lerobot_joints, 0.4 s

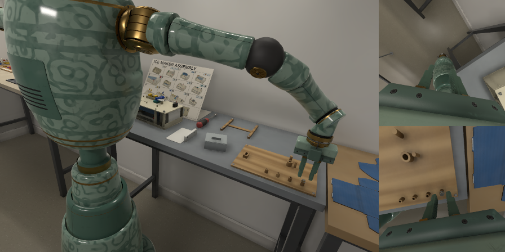R joints 71 84 -111 52 136 -65 -24, 259 -728 913, -1 0 -100, 2 -100 0, 22. L joints 97 98 -111 138 104 -93 107, 254 387 1023, 0 0 -100, 61 -79 0, 38. Torso joints 428. Base. Camera -461 -666 1332, 80 43 -42, 50 -86 7
{"right_j1.pos": 70.6, "right_j2.pos": 83.8, "right_j3.pos": -111.5, "right_j4.pos": 51.9, "right_j5.pos": 135.8, "right_j6.pos": -65.0, "right_j7.pos": -23.6, "right_grip.pos": 20, "left_j1.pos": 96.6, "left_j2.pos": 97.9, "left_j3.pos": -111.4, "left_j4.pos": 138.4, "left_j5.pos": 103.9, "left_j6.pos": -93.5, "left_j7.pos": 107.4, "left_grip.pos": 35, "t1.pos": 427.8, "forward.pos": 0.0, "left.pos": 0.0, "turn_left.pos": 0.0}

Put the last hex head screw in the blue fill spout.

{"right_j1.pos": 67.3, "right_j2.pos": 81.7, "right_j3.pos": -111.8, "right_j4.pos": 48.9, "right_j5.pos": 139.9, "right_j6.pos": -62.6, "right_j7.pos": -26.3, "right_grip.pos": 20, "left_j1.pos": 96.6, "left_j2.pos": 97.9, "left_j3.pos": -111.4, "left_j4.pos": 138.4, "left_j5.pos": 103.9, "left_j6.pos": -93.5, "left_j7.pos": 107.4, "left_grip.pos": 35, "t1.pos": 427.8, "forward.pos": 0.0, "left.pos": 0.0, "turn_left.pos": 0.0}
